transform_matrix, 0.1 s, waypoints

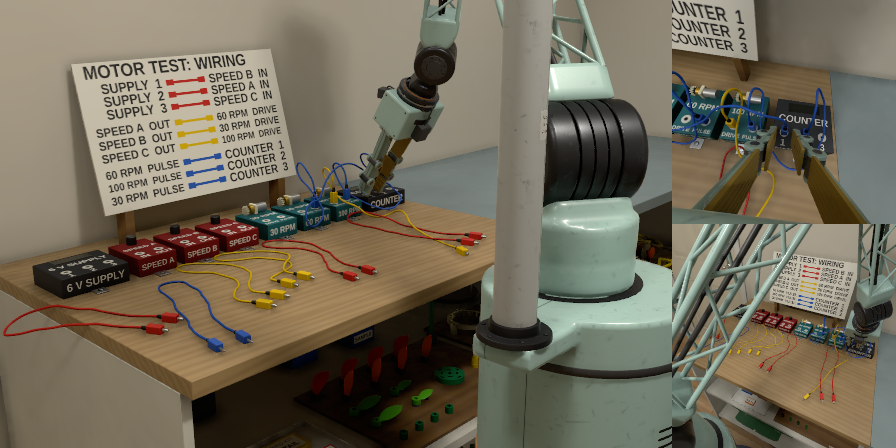R 731 -346 67, 53 0 -85, 0 -100 0, 30. Camera -522 988 489, 69 -67 -27, -70 -71 -2
matrix: 0.849 -0.002 0.529 0.731 0.000 -1.000 -0.003 -0.346 0.529 0.003 -0.848 0.067; gripper: 0.030

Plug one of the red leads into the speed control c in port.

matrix: 0.847 -0.001 0.531 0.724 0.001 -1.000 -0.003 -0.345 0.531 0.003 -0.847 0.082
